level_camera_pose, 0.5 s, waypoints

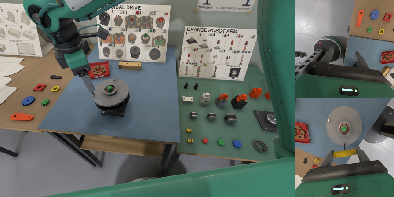R -203 301 329, 0 100 2, 53 2 -85, 71. L -439 249 214, 0 100 0, 13 0 99, 70. Base. Camera 485, 0 77 64, 100 0 0
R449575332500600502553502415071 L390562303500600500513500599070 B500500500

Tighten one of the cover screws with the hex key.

R449574333499600502587502451061
